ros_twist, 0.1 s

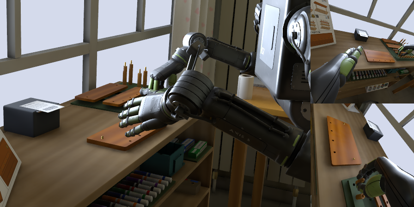R 349 -333 58, 5 3 -100, 91 42 6, 5, tips 15 37 124, 24 58 125, 6 56 124, -10 40 59, -21 40 54. L 336 202 158, -34 -75 -57, -93 37 7, 30, tips 56 -104 75, 26 -144 96, 5 -154 102, -17 -144 97, -39 -121 88. Base. Camera 372 1247 469, 0 -97 -26, -100 -1 6

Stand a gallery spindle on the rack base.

right_twist: {linear: {x: 0.109, y: 0.122, z: 0.074}, angular: {x: 0.00, y: -0.01, z: -0.18}}
right_gripper: {position: 0.000}
right_thumb: {thumb_x: 0.000, thumb_y: 0.000, thumb_z: 0.000}
right_index: {index_x: 0.000, index_y: 0.000, index_z: 0.000}
right_middle: {middle_x: 0.000, middle_y: 0.000, middle_z: 0.000}
right_ring: {ring_x: 0.000, ring_y: 0.000, ring_z: 0.000}
right_little: {little_x: 0.000, little_y: 0.000, little_z: 0.000}
left_twist: {linear: {x: -0.003, y: -0.002, z: 0.002}, angular: {x: 0.00, y: 0.00, z: 0.00}}
left_gripper: {position: 0.029}
left_thumb: {thumb_x: 0.000, thumb_y: 0.000, thumb_z: 0.000}
left_index: {index_x: 0.000, index_y: 0.000, index_z: 0.000}
left_middle: {middle_x: 0.000, middle_y: 0.000, middle_z: 0.000}
left_ring: {ring_x: 0.000, ring_y: 0.000, ring_z: 0.000}
left_little: {little_x: 0.000, little_y: 0.000, little_z: 0.000}
cmd_vel: {linear: {x: 0.000, y: 0.000}, angular: {z: 0.00}}
